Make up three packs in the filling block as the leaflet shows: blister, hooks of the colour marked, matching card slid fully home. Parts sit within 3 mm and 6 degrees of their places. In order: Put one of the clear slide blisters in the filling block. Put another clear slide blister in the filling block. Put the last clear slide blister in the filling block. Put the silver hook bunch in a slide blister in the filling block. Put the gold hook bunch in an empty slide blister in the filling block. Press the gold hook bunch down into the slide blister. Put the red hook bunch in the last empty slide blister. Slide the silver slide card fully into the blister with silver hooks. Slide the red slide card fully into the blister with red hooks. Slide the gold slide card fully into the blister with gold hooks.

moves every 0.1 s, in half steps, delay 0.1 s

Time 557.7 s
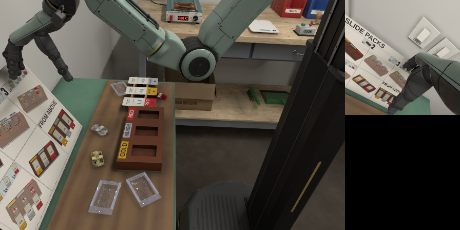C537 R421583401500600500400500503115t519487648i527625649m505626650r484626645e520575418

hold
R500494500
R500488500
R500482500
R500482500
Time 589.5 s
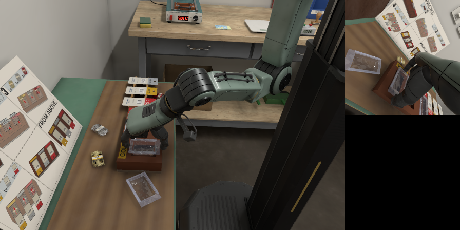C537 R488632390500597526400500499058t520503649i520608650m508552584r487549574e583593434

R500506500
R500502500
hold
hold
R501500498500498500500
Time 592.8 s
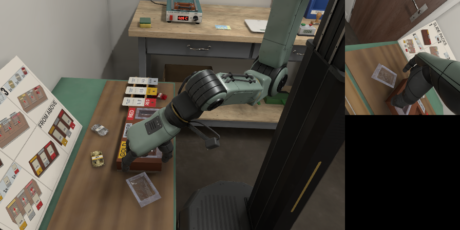C537 R491628364489596524410501457059t520503649i520609650m508552589r487548579e578593430

R504522458498476499500t500502500i500498500m500500499r500500499
R502518484498488499500t500499500i500501500m500500501r500500501
R500510496t500500499
R500504500
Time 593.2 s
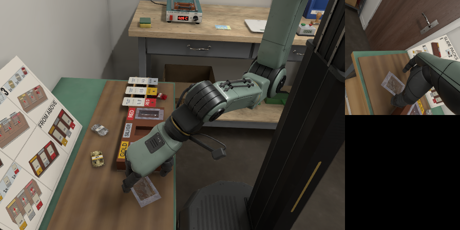C537 R491632358486596523416501446058t520503649i520609650m508552589r487549579e577593429

hold
hold
R496518505t500504501i500499500
R494536510t500508501i500496500
R494540510
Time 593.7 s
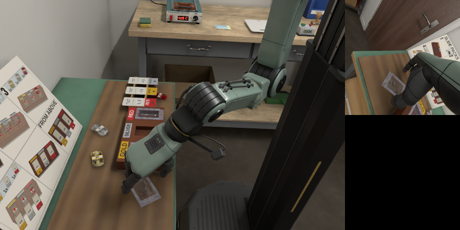C537 R491634359487597522415501447056t520506649i520608650m508552589r487549580e578593430

R495536507499500502500i500496500
R498526506t500503500i500496500
R498514504i500496500
R499506502t500503500i500496500
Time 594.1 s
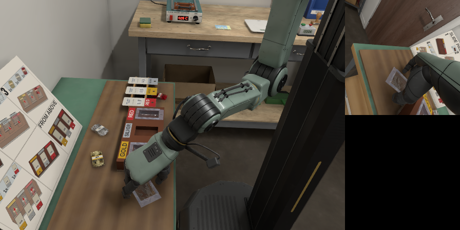C537 R490641361486596522415500447046t520512649i520603650m508552589r487549580e579593431

R499502502t500503500i500496500
Rt500503500i500496500
Rt500504500i500496500
Ri500495500
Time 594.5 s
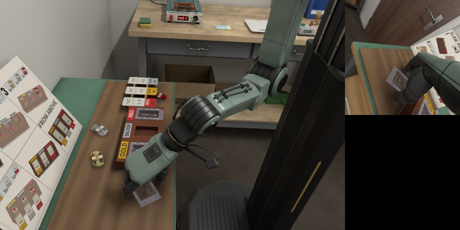C537 R490642361486597522415500447041t520515649i520598650m508552589r487549580e579593431

Rt500504500i500495500
Rt500504500i500495500
Ri500495500
Rt500502499i500497499m500500499r500500499
Rm500500497r500500497
